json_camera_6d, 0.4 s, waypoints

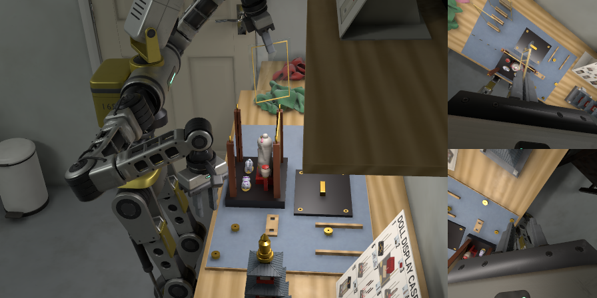R -42 143 1421, 6 84 54, -78 38 -49, 31. L 133 -292 1701, 35 75 56, 22 52 -83, 2. Base. Camera 1186, -6 -84 -54
{"right": {"position": [-0.042, 0.143, 1.421], "rotation": [0.618, 0.390, -0.683, -0.784, 0.376, -0.495], "gripper": 0.031}, "left": {"position": [0.133, -0.292, 1.701], "rotation": [0.911, -0.412, -0.010, 0.224, 0.515, -0.827], "gripper": 0.002}, "base": [0.000, 0.000, 0.000]}

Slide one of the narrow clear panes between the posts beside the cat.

{"right": {"position": [-0.042, 0.143, 1.421], "rotation": [0.618, 0.390, -0.683, -0.784, 0.374, -0.496], "gripper": 0.031}, "left": {"position": [0.095, -0.272, 1.699], "rotation": [0.945, -0.314, -0.094, 0.092, 0.529, -0.843], "gripper": 0.000}, "base": [0.000, 0.000, 0.000]}
